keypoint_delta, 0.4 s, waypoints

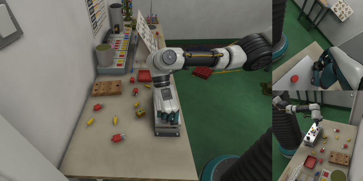R 106 463 349, 0 100 -1, 24 -1 -97, 15, tips 18 25 107, 17 67 108, 6 45 63, -10 42 56, -22 41 51. Base. Camera 550, -3 67 74, 100 4 0

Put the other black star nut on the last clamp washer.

R500501502516500487485501518t500508497i502490496m500500500r500500500l501500500 B500500500
